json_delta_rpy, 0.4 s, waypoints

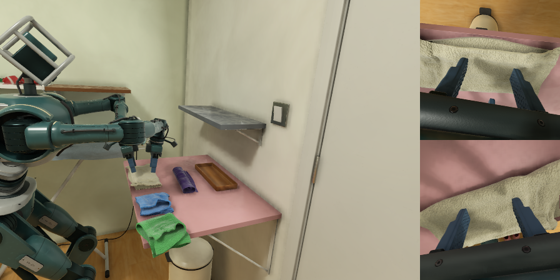R 480 -5 52, -14 0 -99, -11 -99 2, 63. L 393 21 52, 24 -1 -97, 13 99 2, 63. Base. Camera 269 -1091 490, 41 88 -26, 91 -41 7

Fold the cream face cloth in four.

{"right": {"position": {"x": 0.2, "y": 11.3, "z": -8.2}, "rotation": {"roll": 0.6, "pitch": 0.6, "yaw": 6.1}}, "left": {"position": {"x": 4.9, "y": -11.6, "z": -8.6}, "rotation": {"roll": -1.5, "pitch": -0.9, "yaw": 7.1}}, "base": {"forward": 0.1, "left": 0.1, "turn_left": 0.0}}
